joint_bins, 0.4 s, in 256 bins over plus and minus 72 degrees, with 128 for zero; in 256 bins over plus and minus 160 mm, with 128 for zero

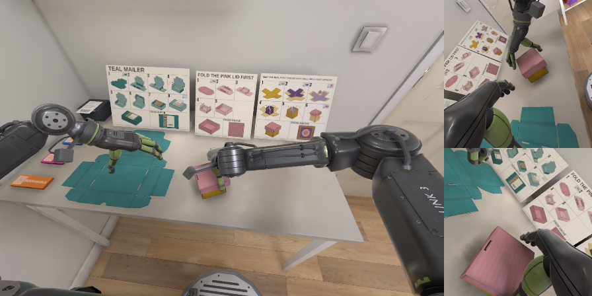R joints 86 14 -102 107 41 -70 81, 450 68 878, 6 -1 -100, 91 41 5, 96, tips 16 -21 118, 21 114 121, 4 115 121, -12 115 117, -27 108 100. L joints 29 76 -22 113 101 -71 -33, 401 310 956, 0 0 -100, -50 87 0, 96, tips 15 24 116, 21 -117 117, 4 -118 118, -13 -118 114, -28 -115 94. Torso joints 400. Base. Head 6 46. Camera 103 11 1370, 69 7 -72, 10 -99 0

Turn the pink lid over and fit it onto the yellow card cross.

130 128 127 128 129 129 129 255 127 128 128 128 128 128 128 128 128 128 129 128 128 129 127 127 128 128 128 128 129 128 255 128 128 128 128 128 128 128 128 128 128 128 128 128 128 128 130 128 128 128 128 128
